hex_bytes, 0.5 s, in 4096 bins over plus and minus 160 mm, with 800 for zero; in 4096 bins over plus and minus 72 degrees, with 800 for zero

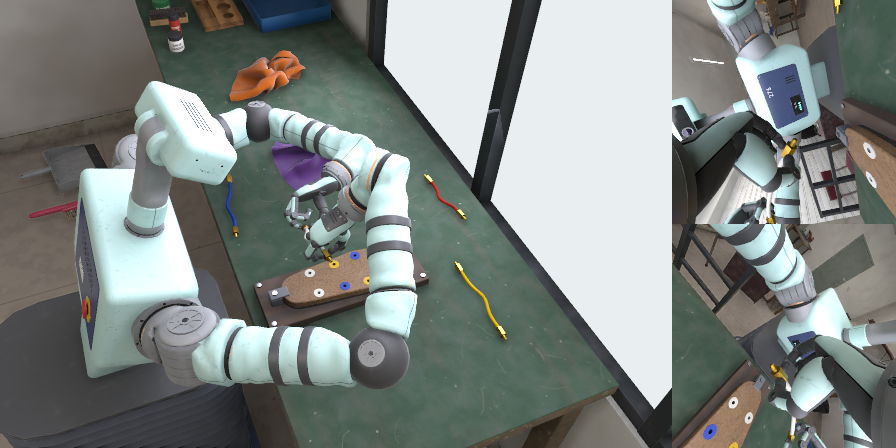R -20 875 724, -6 99 16, -93 0 -37, 2, tips 14 28 90, 17 49 93, 5 38 53. L -62 940 840, -5 43 -90, 96 27 7, 4, tips 14 -27 91, 15 -51 92, 6 -36 62. Base. Camera 1084, 0 74 67, 100 0 0

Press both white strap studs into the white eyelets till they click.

800800800800800800FFF8008008007FC7FD7EA8008008007FF7FC7FB800800800FFF80B7EA7DD8108317E18008047DD800800800
